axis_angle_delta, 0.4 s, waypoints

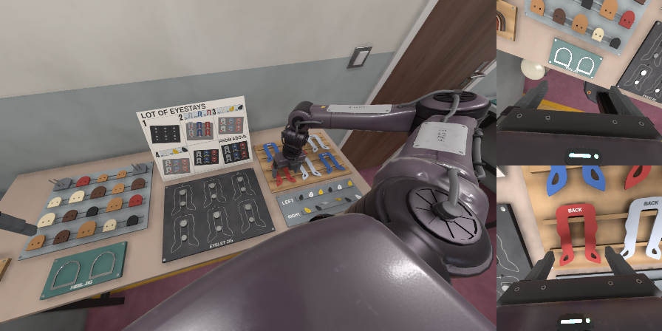R 384 -389 43, 0 0 -100, -28 -96 0, 90. L 445 361 274, 0 0 -100, 0 -100 0, 110. Base. Head -31 53. Camera 118 -39 633, 51 -32 -80, -52 -85 0

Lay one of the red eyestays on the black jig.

right position: 0.0 0.2 -2.6; rotation: 0.09 -0.99 -0.14 0.2; gripper: 8.4
left position: -0.1 0.0 0.0
base: 0.0 0.0 0.0
